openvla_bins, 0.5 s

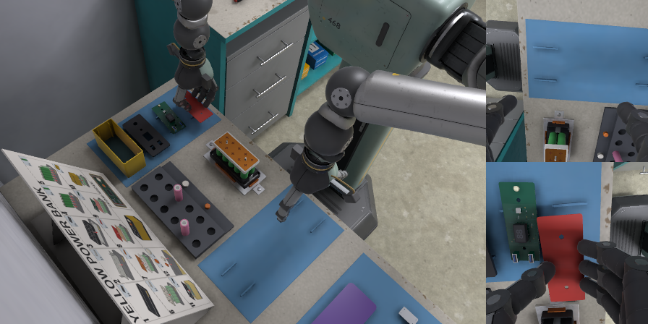R -125 -155 1144, -7 52 85, 72 -56 40, 24, tips 0 -21 145, 23 20 147, 0 20 146, -23 20 147. L 124 71 916, -6 51 86, -72 57 -39, 106, tips 0 63 145, 23 -100 131, 0 -60 147, -23 -103 129. Base. Camera 968, 6 -52 -85

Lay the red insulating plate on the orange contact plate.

158 143 80 129 128 128 40 128 128 128 128 128 128 128 128 128 128 128 128 128 128 128 128 128 128 161 128 120 128 128 128 128 128 136 128 128 128 128 128 128 128
